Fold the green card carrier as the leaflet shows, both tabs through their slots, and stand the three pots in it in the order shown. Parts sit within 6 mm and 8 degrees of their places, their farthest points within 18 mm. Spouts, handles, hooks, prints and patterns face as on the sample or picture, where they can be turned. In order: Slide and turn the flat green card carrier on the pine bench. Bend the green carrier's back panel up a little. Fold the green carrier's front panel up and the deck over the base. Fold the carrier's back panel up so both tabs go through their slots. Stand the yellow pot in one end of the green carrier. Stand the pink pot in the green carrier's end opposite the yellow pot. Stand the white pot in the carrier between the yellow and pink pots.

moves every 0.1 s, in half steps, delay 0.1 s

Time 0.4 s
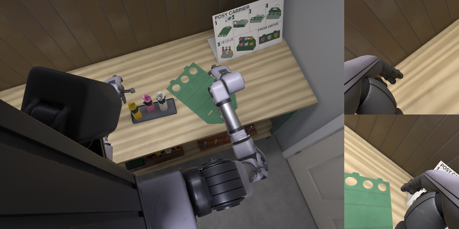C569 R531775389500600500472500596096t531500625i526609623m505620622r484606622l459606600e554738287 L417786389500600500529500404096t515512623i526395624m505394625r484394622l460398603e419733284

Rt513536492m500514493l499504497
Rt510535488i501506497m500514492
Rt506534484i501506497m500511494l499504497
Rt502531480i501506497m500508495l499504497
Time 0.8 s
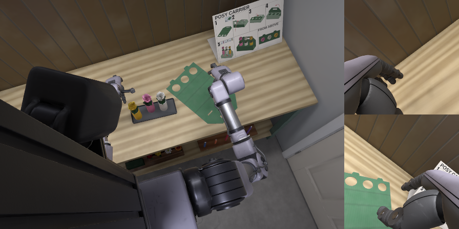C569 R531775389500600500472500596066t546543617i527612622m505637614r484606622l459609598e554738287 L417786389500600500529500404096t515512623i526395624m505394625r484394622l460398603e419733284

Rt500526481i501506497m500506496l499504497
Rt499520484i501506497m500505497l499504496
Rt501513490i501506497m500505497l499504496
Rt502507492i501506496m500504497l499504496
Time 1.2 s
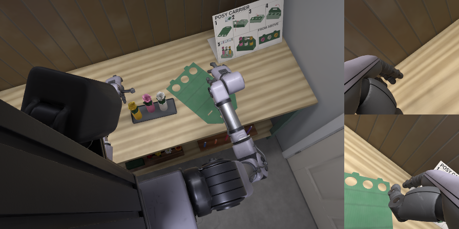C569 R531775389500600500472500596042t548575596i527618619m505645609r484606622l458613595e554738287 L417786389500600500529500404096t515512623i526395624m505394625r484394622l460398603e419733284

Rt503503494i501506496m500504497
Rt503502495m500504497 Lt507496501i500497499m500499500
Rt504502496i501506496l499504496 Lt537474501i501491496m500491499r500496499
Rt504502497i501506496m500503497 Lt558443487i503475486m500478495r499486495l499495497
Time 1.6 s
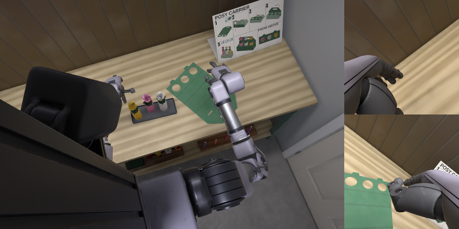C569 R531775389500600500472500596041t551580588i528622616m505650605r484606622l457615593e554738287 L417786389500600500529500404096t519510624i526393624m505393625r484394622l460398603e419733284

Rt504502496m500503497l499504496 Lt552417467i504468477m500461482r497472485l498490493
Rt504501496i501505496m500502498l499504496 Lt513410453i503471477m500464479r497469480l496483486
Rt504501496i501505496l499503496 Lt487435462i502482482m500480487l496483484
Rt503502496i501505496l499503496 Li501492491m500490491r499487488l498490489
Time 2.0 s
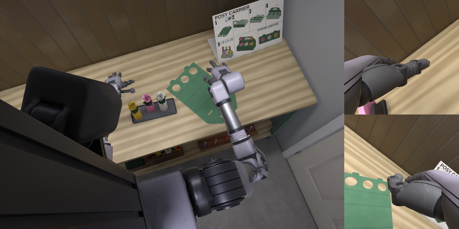C569 R531775389500600500472500596043t557582583i528627613m505653602r484606622l456619589e554738287 L417786389500600500529500404046t577419587i530363604m505353608r481363606l457385594e419733284

Rt503502496l499503496 Lt486489495l499496495
Rt503502496i501505496 Lt495497498i500497496m500496496l500498497
Rt503502496i501505496 Lt521518504
Rt502502496i501505496l499503496 Lt526521504
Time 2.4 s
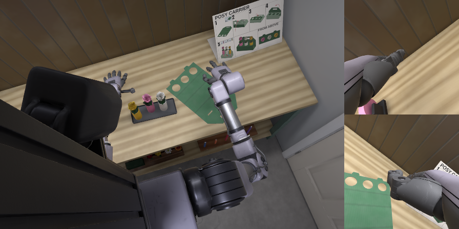C569 R531775389500600500472500596043t560584579i529632609m505653602r484606622l456621587e554738287 L417786389500600500529500404030t559398575i530360601m505347602r480355597l456378585e419733284

Rt502502495i501505495l499503496 Lt527524503
Rt502502495i501505495l499503496 Lt524526499
Rt502502495i501504495l499503496 Lt522527496
Rt501502495i501505494 Lt520528494
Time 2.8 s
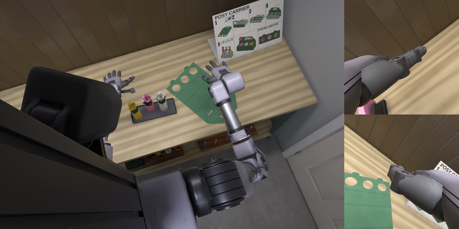C569 R531775389500600500472500596044t563587573i530638603m505653602r484606622l456623585e554738287 L417786389500600500529500404060t592427578i530359600m505346602r480355597l455377584e419733284

Rt501502496i501505494l500501498 Lt515527493
Lt512525492
Lt510525491
Rl500502497 Lt508528490
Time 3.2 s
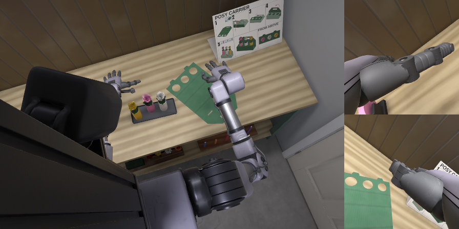C569 R531775389500600500472500596044t564589568i530643597m505653602r484606622l456623585e554738287 L417786389500600500529500404092t612460570i530359600m505346602r480355597l455377584e419733284

Lt505526489
Lt503526488
Lt501522490
L499500501t500514493
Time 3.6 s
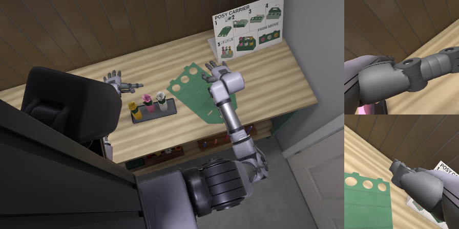C569 R531775389500600500472500596044t564589568i530643597m505653602r484606622l456623585e554738287 L417786389500600500529500404096t619491557i530359600m505346602r480355597l455377584e419733284

L490498508503496503500
L475492515510492507500
L460486526516490512500
L446480535522486517500
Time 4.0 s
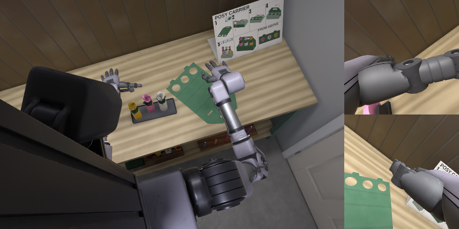C569 R531775389500600500472500596044t564589568i530643597m505653602r484606622l456623585e554738287 L414785392496600505533506406096t618501552i530359600m505346602r480355597l455377584e418733284

L435468544531484520500
L427456550536484522500
L422442556542486525500
L422426562551492527500
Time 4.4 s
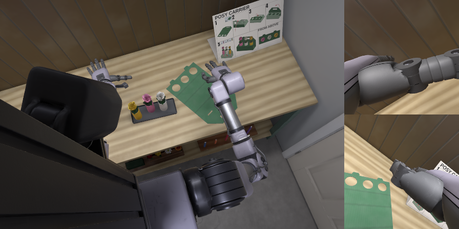C569 R531775389500600500472500596044t564589568i530643597m505653602r484606622l456623585e554738287 L398777403480594527540533415096t618501552i530359600m505346602r480355597l455377584e416732286

L432416560554500527500
L442406558555510529500
L459402554552520529500
L477404546546530526500
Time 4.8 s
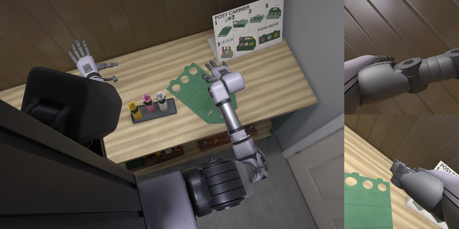C569 R531775389500600500472500596044t564589568i530643597m505653602r484606622l456623584e554738287 L384757417464570561527571435096t618501552i530359600m505346602r480355597l455377584e411730289

L495416538537540525500
L510434528525548523500e474486514
L518456519512554519500e474486514
L523478507497554519500e474484514
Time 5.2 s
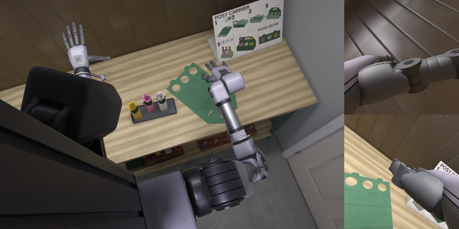C569 R531775389500600500472500596044t564589568i530643597m505653602r484606622l455623584e554738287 L384739426478547586494587451096t618501552i530359600m505346602r480355597l455377584e405727292

L517504496482552516500e472484513
L506522484469546513500e472482513
L492540473457538512500
L479544464450528511500
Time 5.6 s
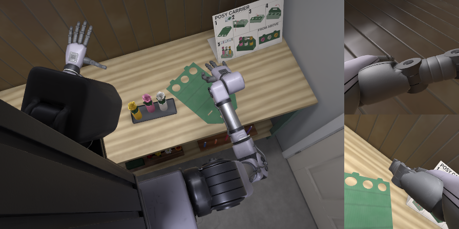C569 R531775389500600500472500596044t564589568i530643597m505653602r484606622l455623584e554738287 L387742424503560580465576445096t618501552i530359600m505346602r480355597l455377584e399723295

L467548456445518510500
L455544451447508508500
L448538450447500508500
L447530451452494508500
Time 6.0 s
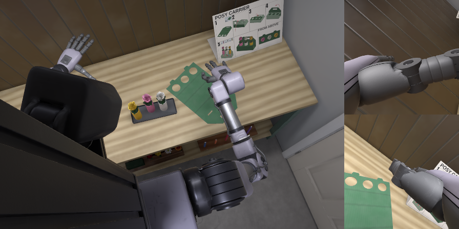C569 R531775389500600500472500596044t564589568i530643597m505653602r484606622l455623584e554738287 L380753413506587550454547425096t618501552i530359600m505346602r480355597l455377584e394720297

L448522453455492508500
L457516458464490507500
Rl500501498 L465508468473490505500
L476506476480492504500
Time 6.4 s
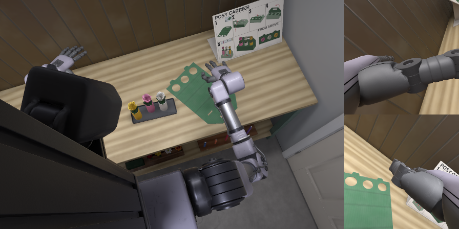C569 R531775389500600500472500596044t564589568i530643597m505653602r484606622l455623584e554738287 L369758402499598521457519412096t618501552i530359600m505346602r480355597l455377584e391717299

L485502487489494503500
L496500496496498502500
hold
hold
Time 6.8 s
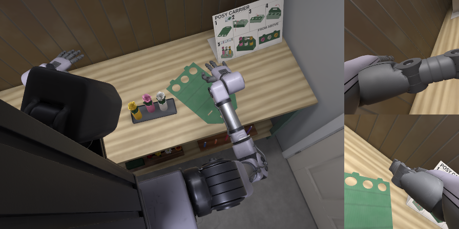C569 R531775389500600500472500596044t564589568i530643597m505653602r484606622l456622585e554738287 L366758399497599514460512409096t618501552i530359600m505346602r480355597l455377584e390716299

R485496505501498501500
R466494510503494503500
R441490517503490503500
R423484522506486503500
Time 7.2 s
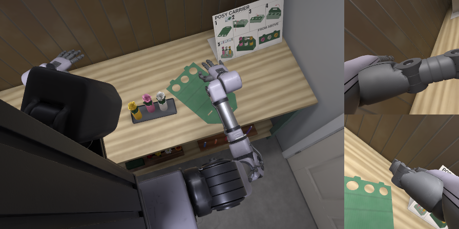C569 R526774391499600501469499595044t564589568i530643597m505653602r484606622l456622585e551739288 L366758399497599514460512409096t618501552i530359600m505346602r480355597l455377584e390716299

R411480527507484504500
R406480528509482505500
R405482530507482507500
R404482528506484505500
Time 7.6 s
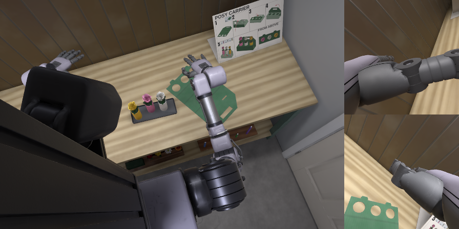C569 R507770397495600506458492590044t564589568i530643597m505653602r484606622l456622585e534742294 L366758399497599514460512409096t618501552i530359600m505346602r480355597l455377584e390716299

R404480528507484504500
R404480528509482505500
R406480528509482505500
R406480528507482504500
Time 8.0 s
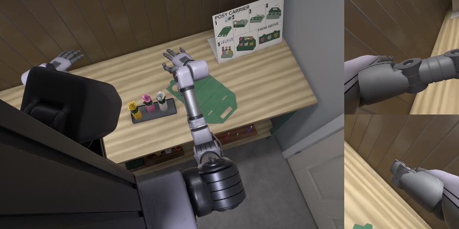C569 R485766403490599511446486583044t564589568i530643597m505653602r484606622l456623585e516741301 L366758399497599514460512409096t618501552i530359600m505346602r480355597l455377584e390716299

R406482528506484505500
R404480528507484507500
R406480528507484507500
R406480528509482505500
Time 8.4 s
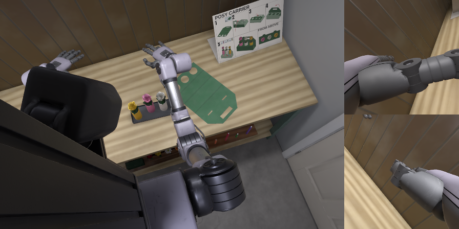C569 R464761409485598514437480575044t564589568i530643597m505653602r484606622l456623585e501736307 L366758399497599514460512409096t618501552i530359600m505346602r480355597l455377584e390716299

R405480530509482505500
R408482530507484507500
R411482527507484507500
R418482525507486504500
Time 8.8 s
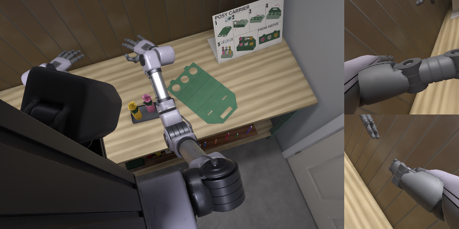C569 R443757416479596517429473565044t564589568i530643597m505653602r484606622l456623585e490728315 L366758399497599514460512409096t618501552i530359600m505346602r480355597l455377584e390716299

R437486518506490503500
R459492512503492503500
R480498507
R496498502
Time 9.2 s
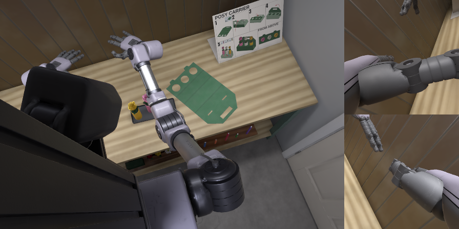C569 R431755420476595518424470558044t564589568i530643597m505653602r484606622l456623585e483720321 L366758399497599514460512409096t618501552i530359600m505346602r480355597l455377584e390716299

hold
hold
hold
B498496500
B494490499
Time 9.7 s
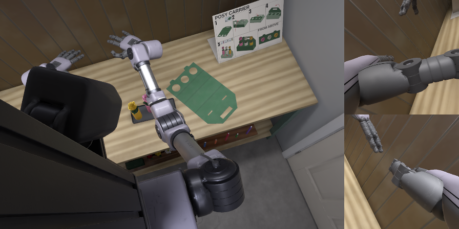C569 R431755420476595519425469558044t564589568i530643597m505653602r484606622l456623585e483720321 L366758399497599514460512409096t618501552i530358599m505346602r480355597l455377584e390716299

L503502500 B489482498
B485474498
B481467498
B477461497
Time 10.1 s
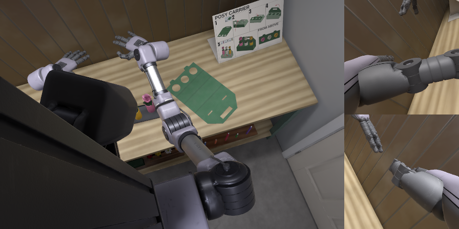C569 R439755418476595519425469558044t564589568i530643597m505653602r484606622l455623584e491720319 L374758398497599514459512409096t618501552i530358599m505346602r480355597l455377584e398716298

B474457496
B472451496
B469447496
B467444495
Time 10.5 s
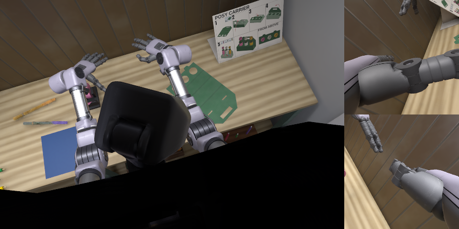C569 R462755413476595519425469559044t564589568i530643597m505653602r484606622l455623584e513720313 L397758393497599514458512410096t618501552i530358599m505346602r480355597l455377584e420716293

B465441495
B466441495
B466441495
B465440495
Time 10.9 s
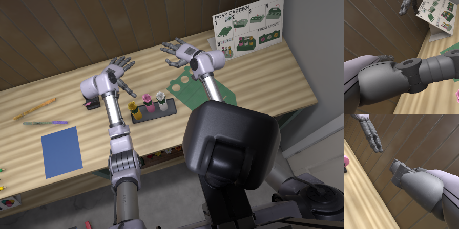C569 R494755406476595519426470560044t564589568i530643597m505653602r484606622l455623584e543720305 L429759387498599514457512410096t618501552i530358599m505346602r480355597l455377584e450716287

B465441495
B467444495
B470449496
B472453496
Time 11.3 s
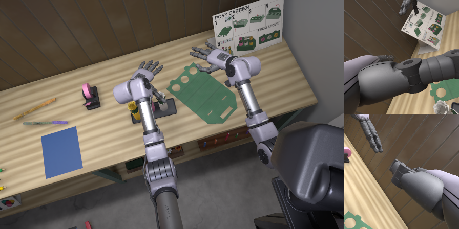C569 R526755398477595520427470561044t564589568i530643597m505653602r484606622l455624584e573720297 L460759380498599514456512411096t618501552i530358599m505346602r480355597l455377584e479716280

B474457497
B478462497
B482469497
B486475498
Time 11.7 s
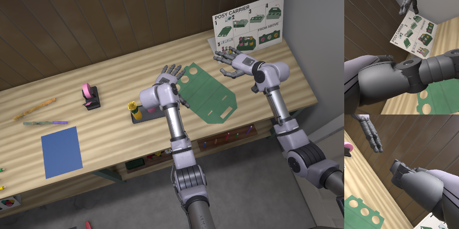C569 R549755391477595520428470562044t564589568i530643597m505653602r484606622l455624584e595720290 L483759375498599514455512412096t618501552i530358599m505346602r480355597l455377584e501716274

B490482499
B494490499
hold
hold
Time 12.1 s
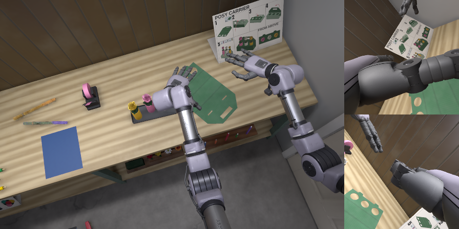C569 R559755389477595520428469563044t564589568i530643597m505653602r484606622l455624584e605720287 L493759373498599514454512412096t618501552i530358599m505346602r480355597l455377584e511716272

hold
hold
hold
hold
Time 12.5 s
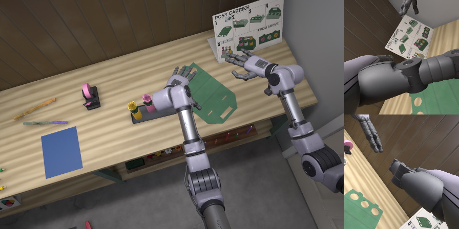C569 R558755389477595520428470563044t564589568i530643597m505653602r484606622l455624583e604720287 L492759373498599514454512412096t618501552i530358599m505346602r480355597l455377584e510716272

hold
R500506500e500506500 L500506500e500506500
R500514500e500514500 L500514500e500514500
R500524500e500524500 L500524500e500524500
R500530500e500532500 L500530500e500532500
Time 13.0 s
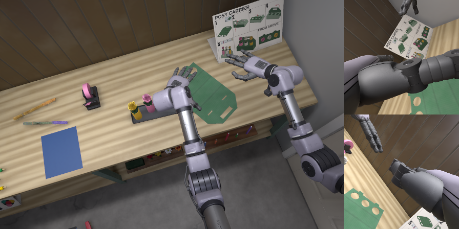C569 R558757389477595520428469563044t564589568i530643597m505653602r484606622l455624583e605721287 L492761373498599514454512412096t618501552i530358599m505346602r480355597l455377584e511718272

R500538500e500538500 L500538500e500540500
R500544500e500542500 L500544500e500542500
R500550500e501544499 L500550500e500542500
R500552500e501544499 L500550500e500542500
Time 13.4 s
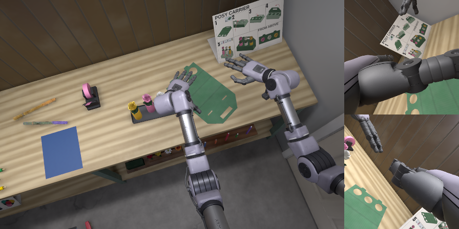C569 R558766389477595520428469563044t564589568i530643597m505653602r484606622l455624583e605729287 L492770373498599514454512412096t618501552i530358598m505346602r480355597l455377584e511726272

R500544500e500542500 L500544500e500542500
R500542500e500542500 L500544500e500542500
R500542500e500542500 L500544500e500542500
R500544500e500542500 L500542500e500542500
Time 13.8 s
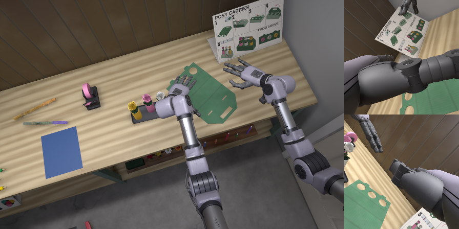C569 R558776389477595520428469563044t564589568i530643597m505653602r484606622l455624583e605738287 L492780373498599514454512412096t618501552i530357598m505346602r480355597l455377584e511735272

R500540500e500542500 L500538500e500542500
R500540500e500542500 L500540500e500542500
R500542500e500542500 L500544500e500542500
R500542500e500542500 L500542500e500542500
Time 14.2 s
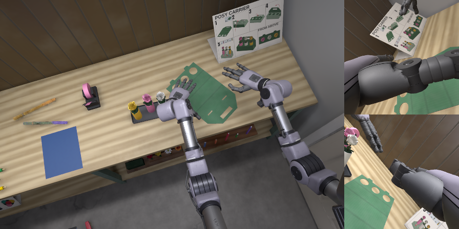C569 R558785389477595520428469563044t564589568i530643597m505653602r484606622l455624583e605748287 L492789373498599514454512412096t618501552i530357598m505346602r480355597l455377584e511744272

R500542500e500542500 L500540500e500542500
R500542500e500542500 L500540500e500544500
R501542499e500542500 L500542500e500542500
R500540500e500542500 L500542500e500542500
